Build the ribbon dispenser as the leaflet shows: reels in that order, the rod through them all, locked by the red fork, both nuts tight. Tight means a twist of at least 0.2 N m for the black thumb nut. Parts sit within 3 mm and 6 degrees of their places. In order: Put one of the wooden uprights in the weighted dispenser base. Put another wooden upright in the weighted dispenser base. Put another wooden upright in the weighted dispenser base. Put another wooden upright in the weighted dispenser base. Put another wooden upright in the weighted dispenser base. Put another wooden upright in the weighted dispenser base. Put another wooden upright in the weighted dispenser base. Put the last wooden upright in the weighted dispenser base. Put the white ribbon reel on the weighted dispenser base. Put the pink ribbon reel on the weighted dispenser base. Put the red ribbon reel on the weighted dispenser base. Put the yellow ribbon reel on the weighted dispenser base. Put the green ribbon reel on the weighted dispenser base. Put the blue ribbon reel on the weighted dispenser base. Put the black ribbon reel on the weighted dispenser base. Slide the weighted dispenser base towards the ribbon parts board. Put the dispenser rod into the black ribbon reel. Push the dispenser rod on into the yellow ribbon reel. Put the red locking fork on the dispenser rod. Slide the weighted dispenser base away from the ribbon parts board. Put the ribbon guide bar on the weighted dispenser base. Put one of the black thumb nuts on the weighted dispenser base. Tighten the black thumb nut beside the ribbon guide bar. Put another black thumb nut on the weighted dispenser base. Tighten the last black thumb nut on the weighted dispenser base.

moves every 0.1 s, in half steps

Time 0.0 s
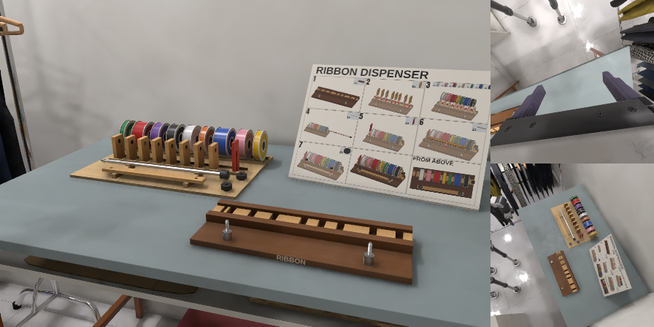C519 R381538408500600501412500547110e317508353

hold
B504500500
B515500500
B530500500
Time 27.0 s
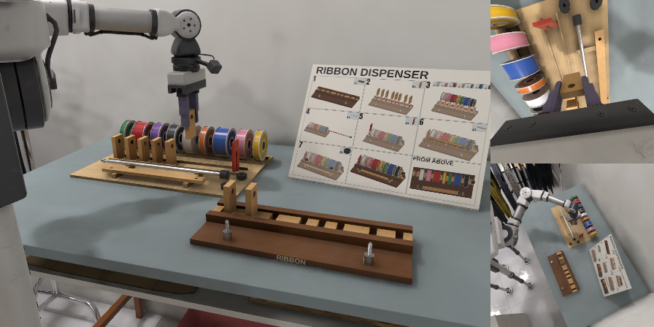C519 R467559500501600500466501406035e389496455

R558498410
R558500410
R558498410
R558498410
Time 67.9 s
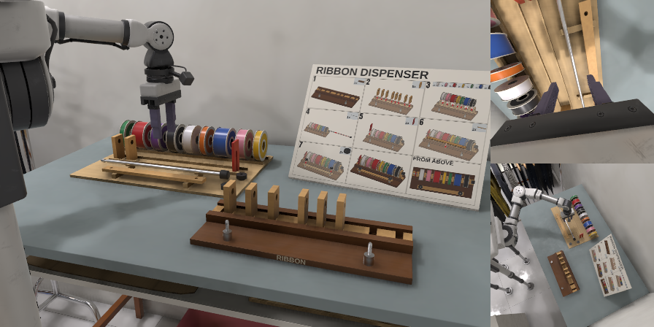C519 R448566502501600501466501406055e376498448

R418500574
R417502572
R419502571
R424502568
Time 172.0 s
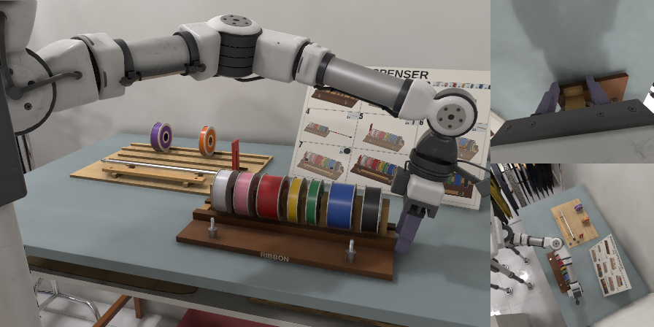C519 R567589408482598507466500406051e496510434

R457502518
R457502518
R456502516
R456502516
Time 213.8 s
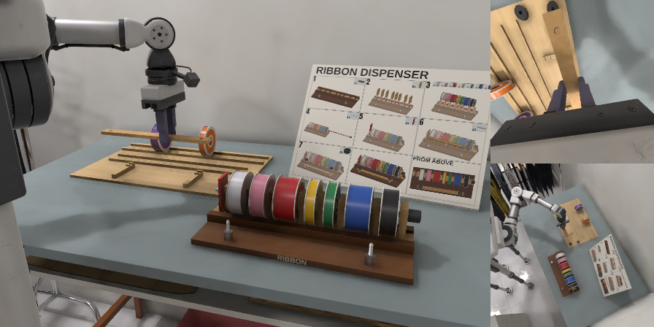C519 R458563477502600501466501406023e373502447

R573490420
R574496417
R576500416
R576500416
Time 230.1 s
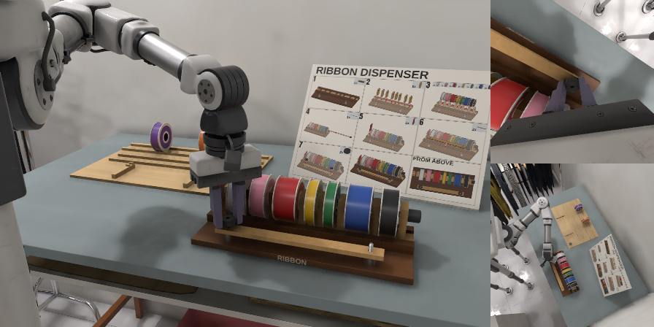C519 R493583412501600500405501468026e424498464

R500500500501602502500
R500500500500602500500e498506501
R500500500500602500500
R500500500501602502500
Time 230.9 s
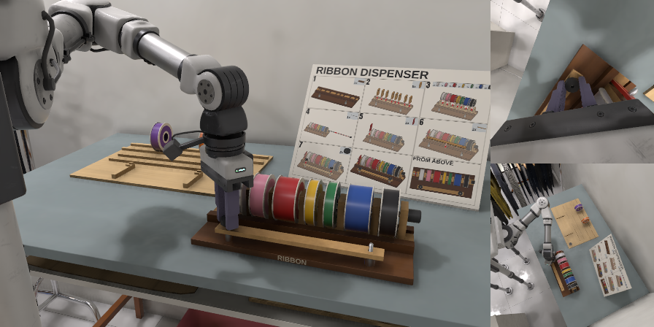C519 R493583412501600500462500593025e424498464

R500500500501596502510
R502500499500564500507
R502500499500530500500
R502500499500512500500
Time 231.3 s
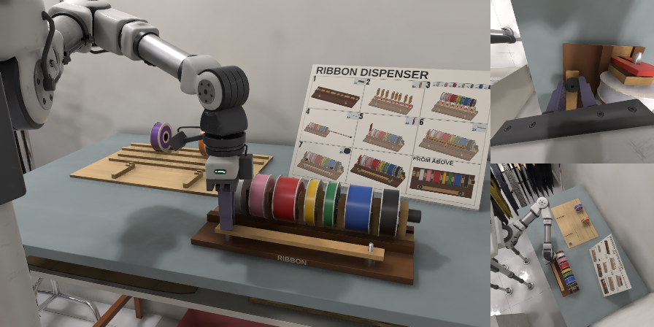C519 R493583412501600500510500600032e424499465

R500500500500508500500
R498500501500508500500
R500500500500508500500
R500500500
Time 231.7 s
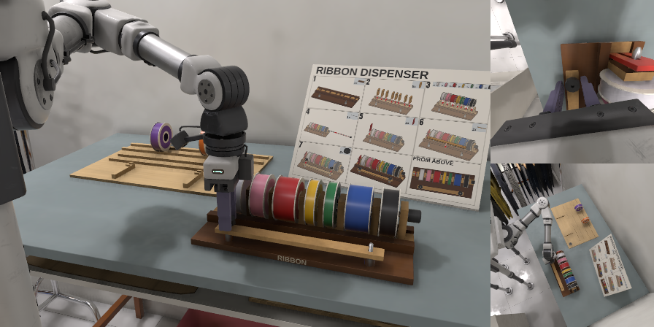C519 R493583412501600500516500599032e424499464

hold
hold
R500500500500474500500
R500500500500444500500
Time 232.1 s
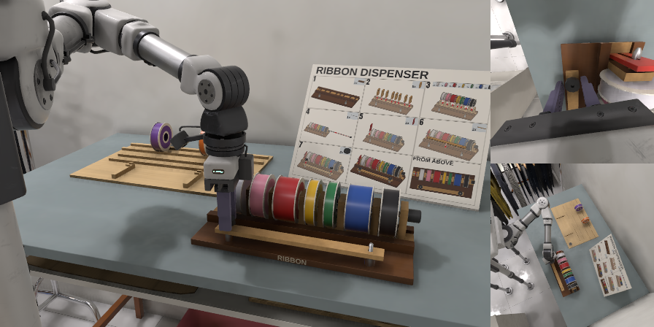C519 R493583412501600500510500600032e424499464

R500500500500418500500
R500500500500402500500
R500500500500394500500
R500500500500392500500
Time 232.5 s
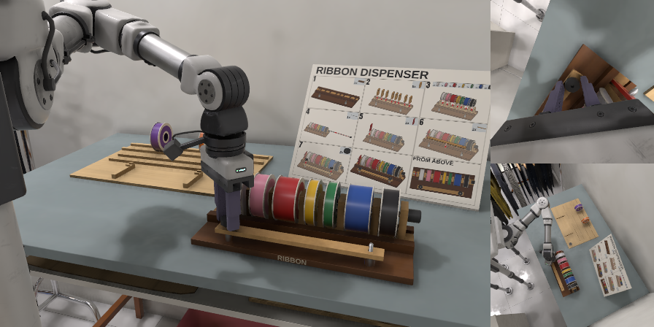C519 R493583412501600500445500584032e424499464

R500500500500392500500
R500500500500392500500
R500500500500392500500
R500500500500392500500
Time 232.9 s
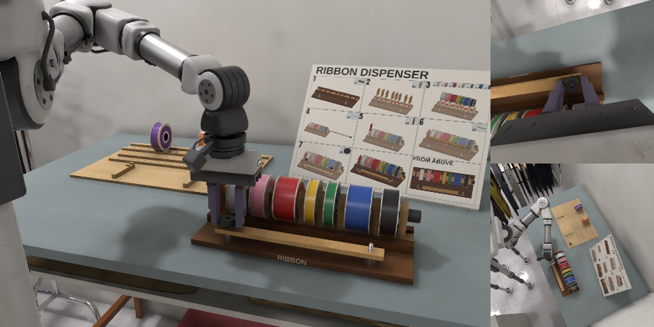C519 R493583412501600500402500519032e425499464

R500500500499392498500
R500500500499392498500
R500500500500392500500
R500500500500392500500
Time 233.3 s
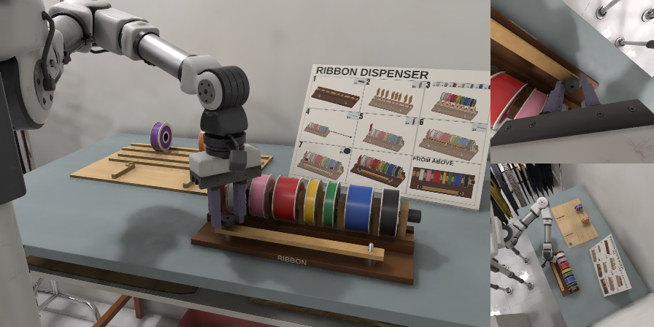C519 R493583412501600500418501443032e424499464

R500500500500392500500
R500500500500392500500
R500500500500392500500
R500500500502392499500
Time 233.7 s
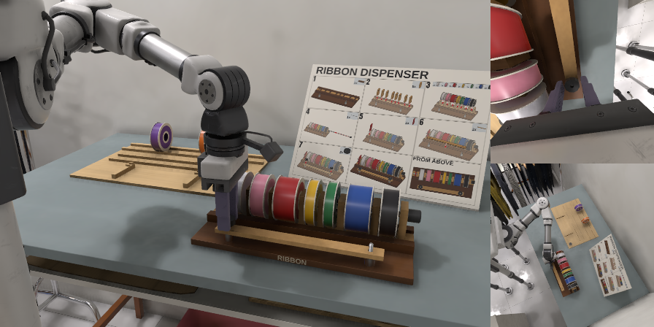C519 R493583412500600500474500404032e424499464

R500500500502392499500
R500500500499392498500
R500500500499392498500
R500500500500392500500
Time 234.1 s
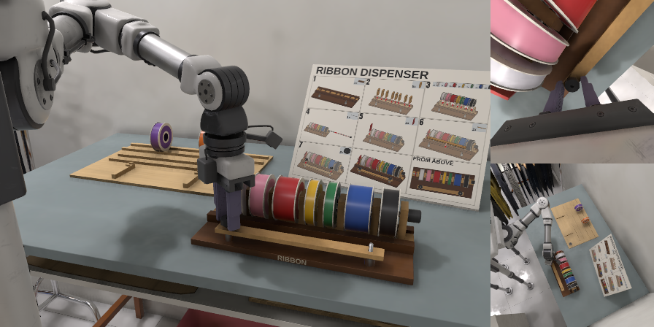C519 R493583412501600500559500419032e424499464

R500500500500392500500
R500500500500392500500
R500500500499392498500
R500500500499398498488
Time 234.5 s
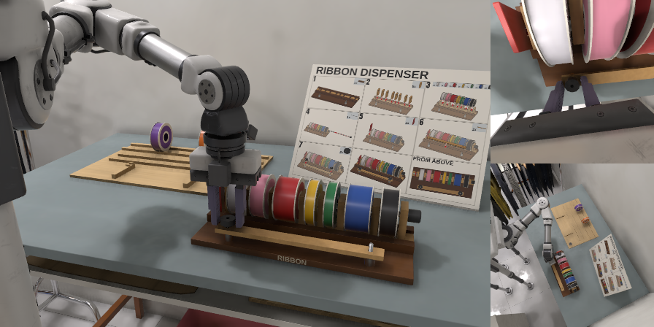C519 R493583412501600500599499486032e424499464

R500500500500426500500
R500500500500456500500
R500500500500480500500
hold
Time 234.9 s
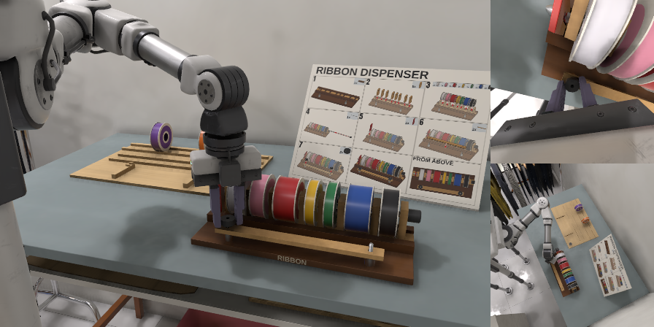C519 R493583412501600500597499524026e424499464

hold
hold
R500500500500500500494
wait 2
R500500500500528500500
R500500500500556500500
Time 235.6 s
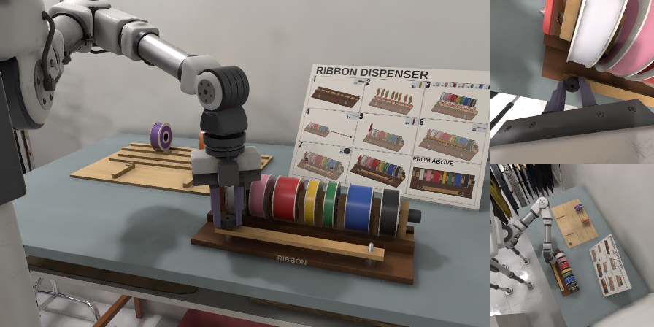C519 R493583412501600500599499511025e424499464

R500500500501582502500
R500500500501598502500e503504501
R500500500500606500500
R500500500500608500500
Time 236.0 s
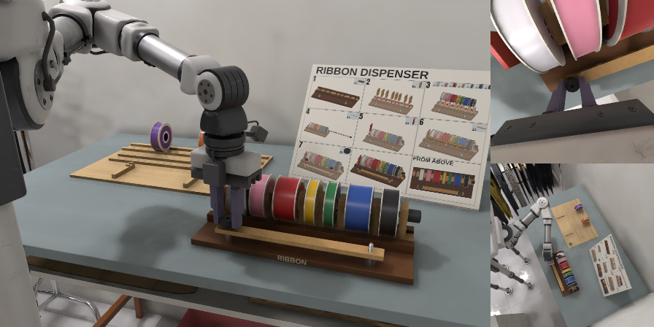C519 R493583412501600500582499443025e424499465

R500500500501608502500
R500500500501608502500
R500500500501608502500
R500500500500608500500
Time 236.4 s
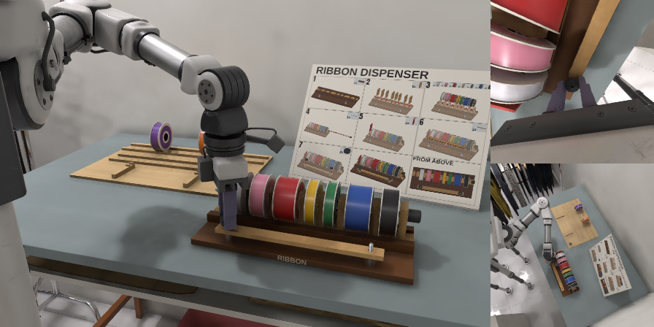C519 R493583412501600500517500401025e424499464

R500500500500608500500
R500500500502608499500
R500500500500608500500e500504500
R500500500501610502500
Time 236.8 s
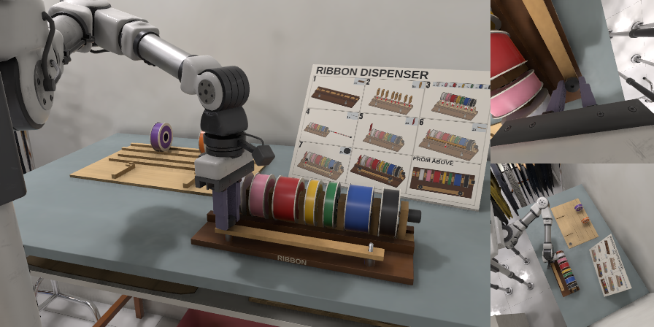C519 R493583412501600500441500419025e424499464

R500500500503610501500
R500500500500608500500
R500500500500608500500
R500500500500604500500
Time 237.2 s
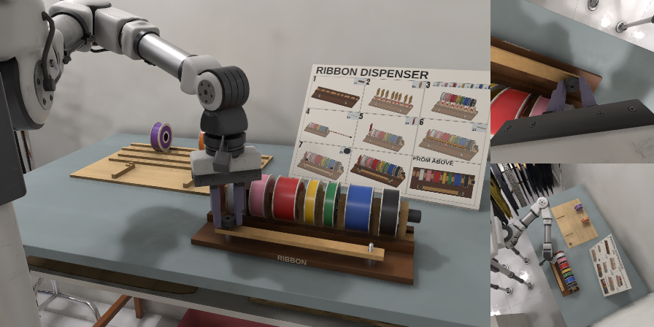C519 R493583412501600500401501486025e424498464

R500500500500578500500
R500500500500552500500
R500500500500538500500
R500500500500536500500e500504500
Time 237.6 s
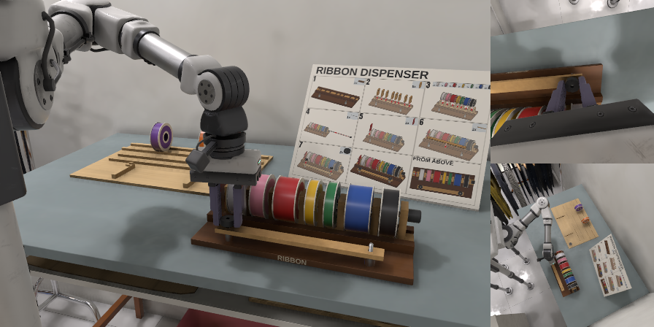C519 R493583412501600500403501525025e424498464

R500500500500536500500
R500500500500540500500
R500500500501564502500
R500500500501592502500
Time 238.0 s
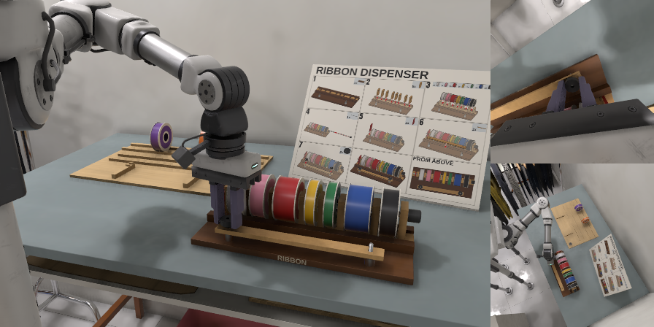C519 R493583412501600500421501561025e424498464

R500500500500606500500
R500500500500602500500
R500500500503578501500
R500500500502552499500
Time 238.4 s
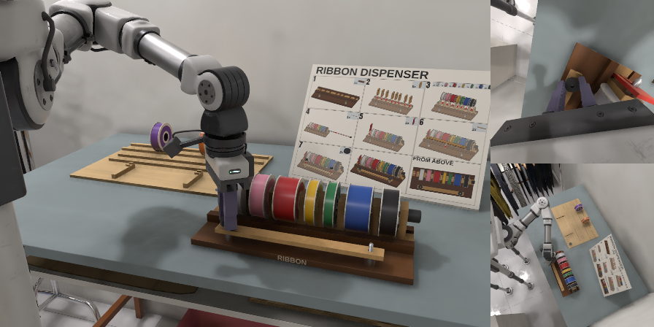C519 R493583412501600500474500597025e424498464

R500500500500540500500e500504500
R500500500500536500500
R500500500500536500500
R500500500500534500510
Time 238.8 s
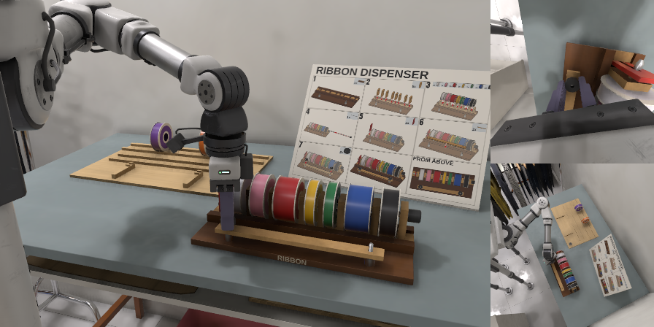C519 R493583412501600500501500600025e424498464

R500500500500532500507
R500500500500526500500
R500500500500516500500
hold
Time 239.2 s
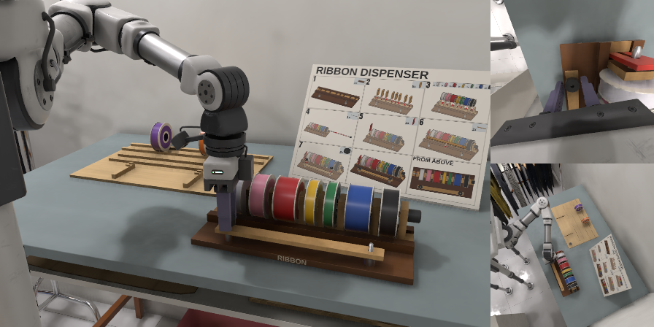C519 R493583412501600500517500598032e424498464

hold
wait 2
R500500500500472500500
R500500500500444500500
R500500500500418500500
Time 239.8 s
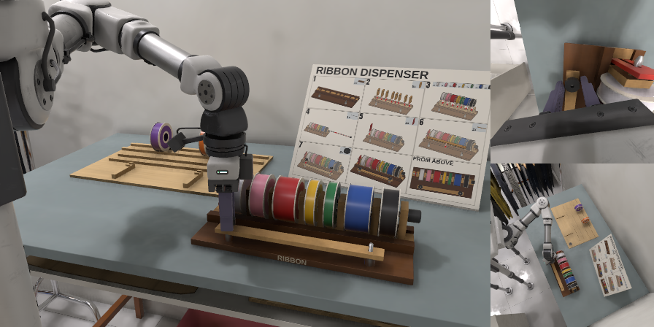C519 R493583412501600500497500600032e424498464

R500500500500402500500
R500500500500394500500
R500500500500392500500
R500500500500392500500
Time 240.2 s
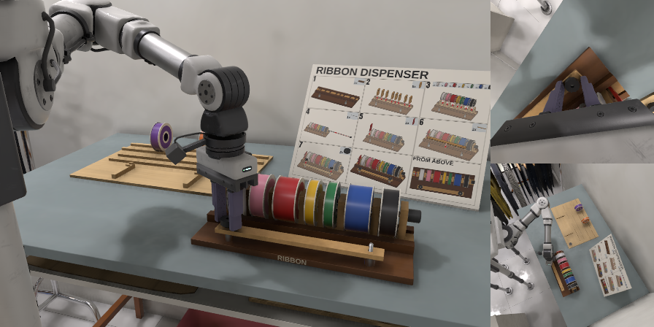C519 R493583412501600500437500578032e425498464

R500500500500392500500
R500500500499392498500
R500500500499392498500e496506500
R500500500500392500500
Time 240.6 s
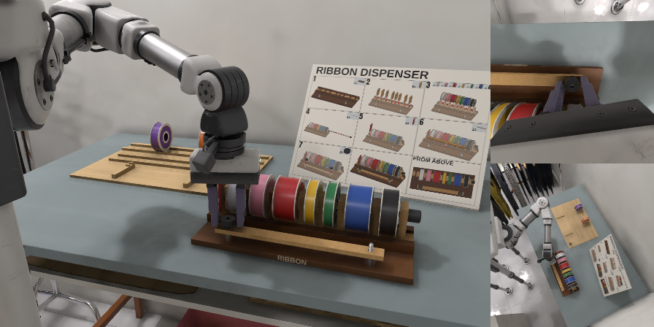C519 R493583412501600500400501499032e424498464

R500500500500392500500
R500500500500392500500
R500500500499392498500
R500500500499392498500
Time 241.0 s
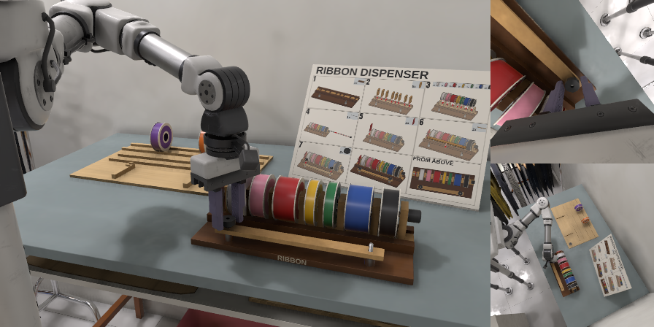C519 R493583412501600500431501428032e424498464

R500500500500392500500
R500500500500392500500
R500500500500392500500
R500500500500392500500e499510503
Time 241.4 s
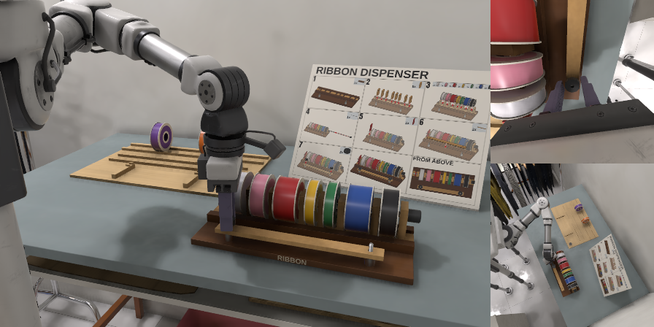C519 R493583412501600500493500400032e424498464

R500500500500392500500
R500500500500392500500
R500500500500392500500
R502500499502392499500
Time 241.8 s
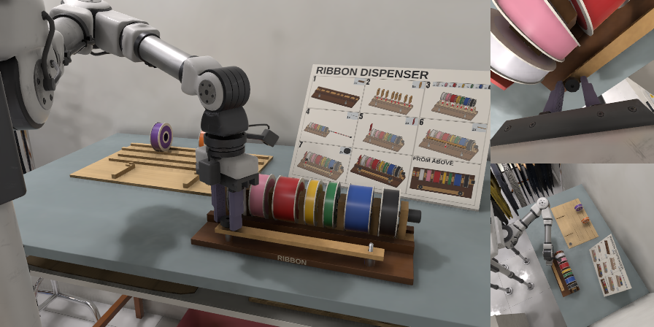C519 R493583412500600500574500432032e424500465

R500500500502392499500
R499500498499392498500
R500500500499396498488
R500500500500424500500
